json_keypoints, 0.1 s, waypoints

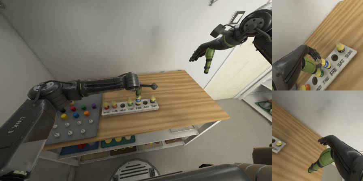R 468 -393 1120, 0 0 -100, 100 0 0, 96, tips 15 -12 123, 21 106 124, 4 106 125, -13 107 122, -28 104 102. L 500 -88 907, 0 0 -100, -95 31 0, 13, tips 15 -33 124, 24 -62 125, 6 -61 125, -10 -42 56, -22 -41 51. Base. Camera 103 -15 1358, 69 -10 -71, -15 -99 0
{"right": {"points": [468.7, -392.8, 1240.0, 410.5, -392.8, 1120.1, 526.5, -392.8, 1119.9], "thumb": [15.0, -12.0, 123.1], "index": [21.1, 105.6, 124.2], "middle": [4.0, 106.3, 125.3], "ring": [-12.5, 106.7, 121.6], "little": [-28.1, 104.4, 102.2]}, "left": {"points": [499.9, -87.6, 1026.7, 483.9, -82.5, 906.8, 515.4, -92.8, 906.7], "thumb": [14.9, -33.3, 123.6], "index": [23.7, -61.9, 124.9], "middle": [5.8, -61.0, 125.0], "ring": [-9.9, -41.9, 56.3], "little": [-21.7, -41.3, 51.1]}, "base": [0.0, 0.0, 0.000]}

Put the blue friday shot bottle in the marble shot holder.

{"right": {"points": [468.9, -392.3, 1239.9, 410.7, -392.4, 1119.9, 526.7, -392.4, 1119.8], "thumb": [14.9, -12.0, 123.1]}, "left": {"points": [492.3, -89.9, 1015.4, 488.6, -84.1, 895.1, 508.4, -90.4, 896.0], "thumb": [17.1, -52.3, 117.0], "index": [21.9, -51.3, 121.1], "middle": [5.6, -52.1, 121.4], "ring": [-9.4, -40.8, 57.3], "little": [-20.5, -39.6, 52.4]}, "base": [-0.1, -0.2, 0.000]}
